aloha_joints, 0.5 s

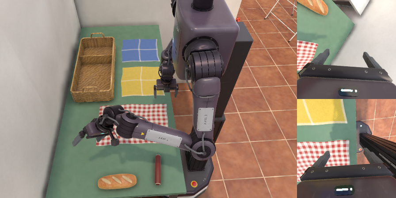R joints -24 44 -48 123 -25 -73 -4, 138 -121 102, 0 0 -100, -100 0 0, 110. L joints -6 27 0 117 -39 -66 -7, 519 270 280, 63 7 -77, 67 47 58, 110. Torso joints 939. Base. Camera 284 781 1149, -3 -64 -76, -100 5 0
[-0.100, 0.467, 0.000, 2.047, -0.673, -1.146, -0.121, 1.00, -0.412, 0.772, -0.845, 2.149, -0.443, -1.273, -0.077, 1.00, 0.939, 0.000, 0.000, 0.000]

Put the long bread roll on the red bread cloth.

[-0.092, 0.158, 0.119, 1.917, -0.499, -1.432, -0.355, 1.00, -0.409, 0.772, -0.849, 2.145, -0.441, -1.272, -0.077, 1.00, 0.940, 0.000, 0.000, 0.000]
